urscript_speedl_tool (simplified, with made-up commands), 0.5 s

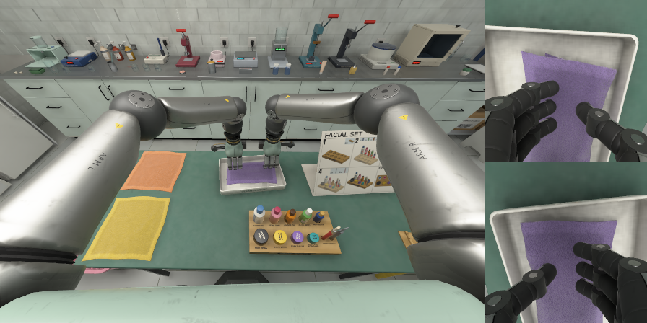R 126 605 500, 0 100 -1, 8 -1 -100, 20, tips 0 -20 144, 23 17 147, 0 18 147, -23 17 147. L -37 603 490, 0 100 -2, -9 2 100, 20, tips 0 19 144, 23 -17 146, 0 -18 147, -23 -16 146. Base. Camera 685, 0 77 64, 100 0 0

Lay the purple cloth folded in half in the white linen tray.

right: speedl(in_tool([-0.001, 0.006, 0.076, -0.01, 0.00, 0.01]), a=5)
right: rq_move(218)
right: set_thumb([0.000, 0.002, 0.002])
right: set_index([0.000, 0.000, 0.000])
right: set_middle([0.000, 0.000, 0.000])
right: set_ring([0.000, 0.000, 0.000])
left: speedl(in_tool([-0.009, -0.002, 0.079, 0.01, 0.00, 0.02]), a=5)
left: rq_move(219)
left: set_thumb([0.000, -0.002, 0.002])
left: set_index([0.000, 0.000, 0.000])
left: set_middle([0.000, 0.004, -0.001])
left: set_ring([0.000, 0.000, 0.000])
set_base([0.000, 0.000, 0.000])
